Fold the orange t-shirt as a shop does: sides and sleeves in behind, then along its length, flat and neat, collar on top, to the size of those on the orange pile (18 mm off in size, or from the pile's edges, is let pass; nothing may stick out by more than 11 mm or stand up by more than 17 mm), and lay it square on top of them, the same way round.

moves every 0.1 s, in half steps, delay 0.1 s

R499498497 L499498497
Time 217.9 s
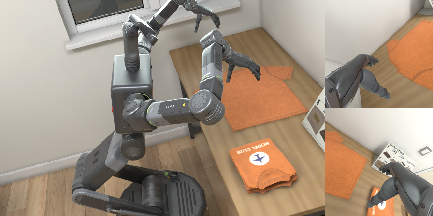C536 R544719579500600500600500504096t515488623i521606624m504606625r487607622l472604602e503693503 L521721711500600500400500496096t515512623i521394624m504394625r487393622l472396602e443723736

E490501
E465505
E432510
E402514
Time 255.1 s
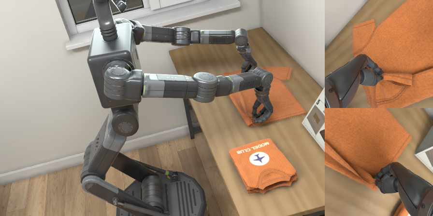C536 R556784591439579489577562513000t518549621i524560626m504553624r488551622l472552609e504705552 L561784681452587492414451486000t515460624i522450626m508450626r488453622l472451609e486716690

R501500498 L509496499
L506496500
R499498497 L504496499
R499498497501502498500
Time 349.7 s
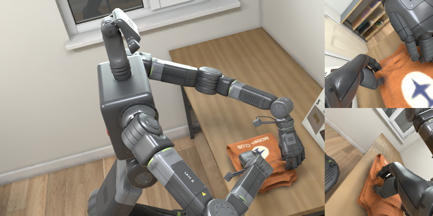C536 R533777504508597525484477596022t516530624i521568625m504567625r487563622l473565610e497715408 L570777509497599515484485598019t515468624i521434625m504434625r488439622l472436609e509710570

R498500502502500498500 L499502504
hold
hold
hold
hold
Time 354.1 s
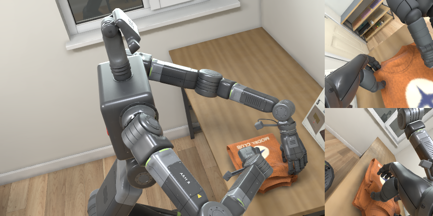C536 R533768503509594532484470594058t515510625i521583625m504583625r487584621l472586609e493712404 L571777505497599514484485598041t515480625i521423625m504423625r488429622l473426610e509709564

R494490527510500502500
R492502525508500501500
R493510519
R496514512
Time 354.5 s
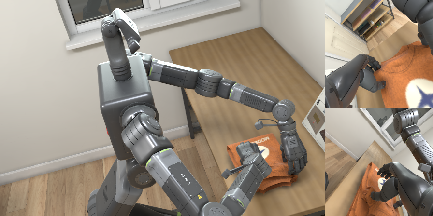C536 R531767508508592539484463592058t515510625i521583625m504583625r487584621l472586609e494714405 L571777505497599514484485598041t515480625i521423625m504423625r488429622l473426610e509709564

R499516506
R497516504
R497516504
R497516504
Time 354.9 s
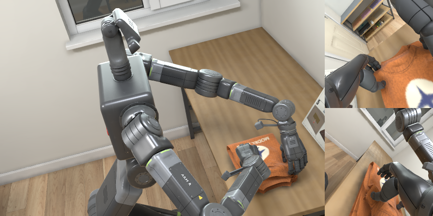C536 R531770509507592539484463591058t515510625i521583625m504583625r487584621l472586609e493716406 L571777505497599514484485598041t515480625i521424625m504423625r488429622l473426610e509709564

R500516502
R500514502
hold
R498504502t501499499
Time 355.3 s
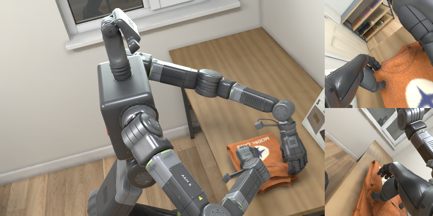C536 R531773509508592539484463591057t514511625i521583625m504583625r487584621l472586609e493718407 L571777505497599514484485598041t515480625i521423625m504423625r488429622l473426610e509709564

hold
Rt501498500
hold
Rt501497501
Rt502497500
R498502502502502502500t502497500
R498500500
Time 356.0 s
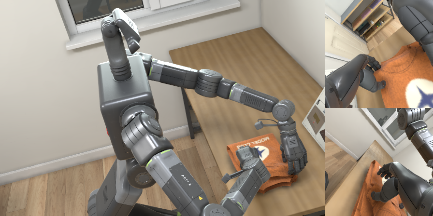C536 R531773509508592539484463592057t514511624i521583625m504583625r487584621l472586609e493718407 L571777505497599514484485598041t515480625i521423625m504423625r488429622l473426610e509709564

hold
hold
hold
Rt502497501
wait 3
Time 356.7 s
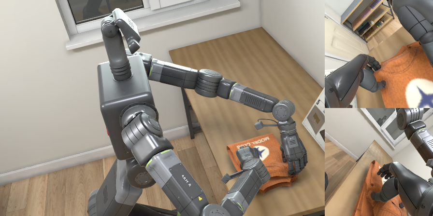C536 R531773509507592539485462591058t515511625i521583625m504583625r487584621l472586609e493718407 L571777505497599514484485598041t515480625i521423625m504423625r488429622l473426610e509709564

Rt502497500
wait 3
R498500498
R499502496
R499502494
R501502494t502497499
R501502492
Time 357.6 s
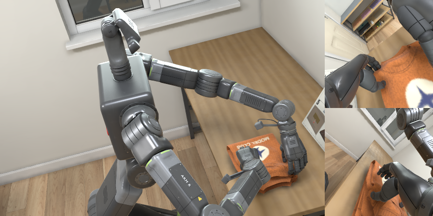C536 R531773508507592539485462591058t515511625i521583625m504583625r487584621l472586609e492718407 L571777505497599514484485598041t515480625i521423625m504423625r488429622l473426610e509709564

R502502490
R502504490t500496500
R502504490
R500502490
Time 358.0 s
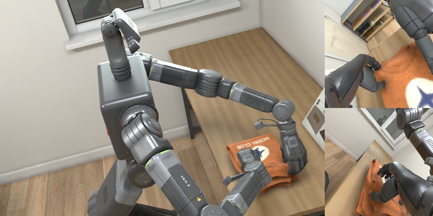C536 R532774506507592539486462591058t517510624i521583625m504583625r487584621l472586609e492718406 L571777505497599514484485598041t515480625i521424625m504423625r488429622l473426610e509709564

R500502490t499496501
R501502492
R501502494t499499500
R501502494t498498500
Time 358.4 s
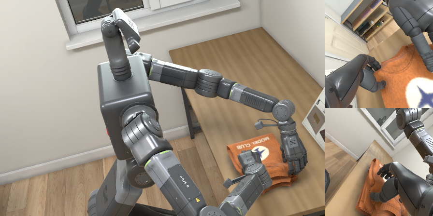C536 R532774504507592539486462591059t516509625i521583625m504583625r487584621l472586609e491718405 L571777505497599514484485598041t515480625i521424625m504423625r488429622l473426610e509709564

R501502494t498498500
R501502494
hold
Rt499496500
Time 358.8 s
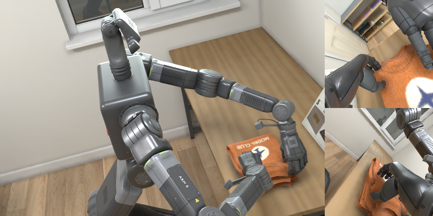C536 R532775503507592539486462591057t515511625i521583625m504583625r487584621l472586609e490717405 L571777505497599514484485598041t515480625i521423625m504423625r488429622l473426610e509709564

hold
Rt499495500
hold
R500500500
R500494500498498500500
R500486502496498501500t499494500
R500476502494498501500
R497468504493496503500t501501500
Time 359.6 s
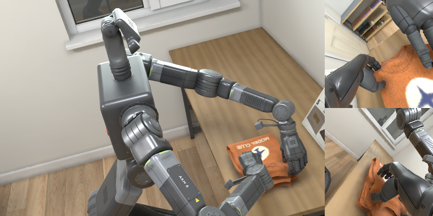C536 R532774502507592538485463592061t514508625i521583625m504583625r487584621l472586609e491717404 L571777505497599514484485598041t515480625i521424625m504423625r488429622l473426610e509709564

R496466501491496505500t501504500
R496466501489498504500
R492466499487498506500
R488470498487496506500
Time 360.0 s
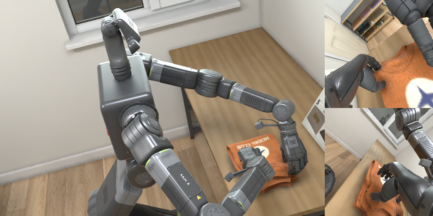C536 R532768502504594533484468593059t515509625i521583625m504583625r487584621l472586609e493713404 L571777505497599514484485598041t515480625i521424625m504423625r488429622l473426610e509709564

R486474498487496506500
R486478498489498506500
R488482496489500506500
R490488496491500505500
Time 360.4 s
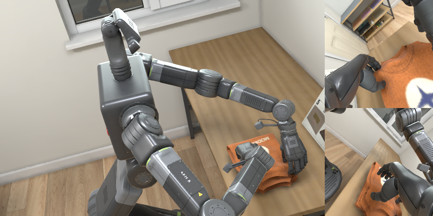C536 R529763501499597524483476596058t515510625i521583625m504583625r487584621l472586609e495710404 L571777505497599514484485598041t515480625i521424625m504423625r488429622l473426610e509709564

R492492499
hold
hold
hold
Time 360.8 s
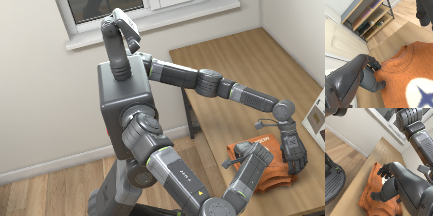C536 R528761500497598521484479596058t515510625i521583625m504583625r487584621l472586609e496708404 L571777505497599514484485598041t515480625i521424625m504423625r488429622l473426610e509709564

R493498503501498496500t500494500i500506500m500506500r500506500l500506499
R487498506504498490500t500490500i500510500m500510500r500510500l500509498
R481498507507498485500
R475498506507498483500
R473500506507496479500
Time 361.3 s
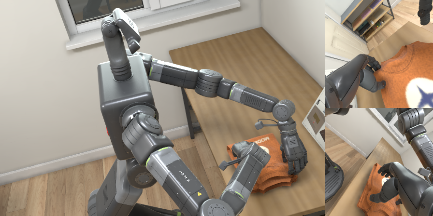C536 R526761501502597523482478596075t515502625i521592625m504592625r487592621l472594607e494708402 L571777505497599514484485598041t515480625i521424625m504423625r488429622l473426610e509709564

R471500505510496477500
R472502508512496474500
R472502508515496472500
R474504510515496472500
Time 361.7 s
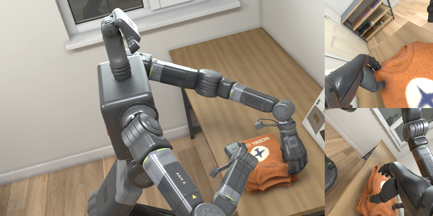C536 R522761502517594530476475594078t515500625i521593625m504593625r487594621l472595607e489707399 L571777505497599514484485598041t515480625i521424625m504423625r488429622l473426610e509709564

R476504510515496472500
R480506511515494472500
R482510511517494472500
R484516512516494474500
